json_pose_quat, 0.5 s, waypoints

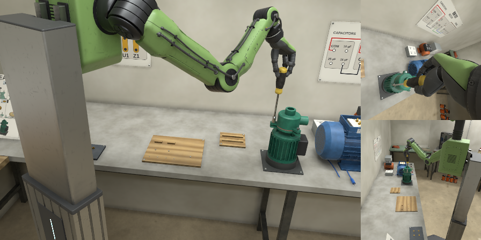R 610 -394 384, -19 -21 -96, 93 -35 -11, 24, tips 15 27 124, 24 65 125, 7 67 124, -10 40 63. Base. Camera -530 -760 767, 72 52 -46, 60 -80 2
{"arm": {"position": [0.610, -0.394, 0.384], "rotation": [0.032, 0.810, 0.568, -0.143], "gripper": 0.024, "thumb": [0.015, 0.027, 0.124], "index": [0.024, 0.065, 0.125], "middle": [0.007, 0.067, 0.124], "ring": [-0.010, 0.040, 0.063]}, "base": [0.000, 0.000, 0.000]}

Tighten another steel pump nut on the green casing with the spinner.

{"arm": {"position": [0.609, -0.396, 0.384], "rotation": [-0.070, 0.976, 0.189, 0.077], "gripper": 0.009, "thumb": [0.017, 0.046, 0.118], "index": [0.022, 0.055, 0.122], "middle": [0.006, 0.058, 0.122], "ring": [-0.010, 0.042, 0.057]}}
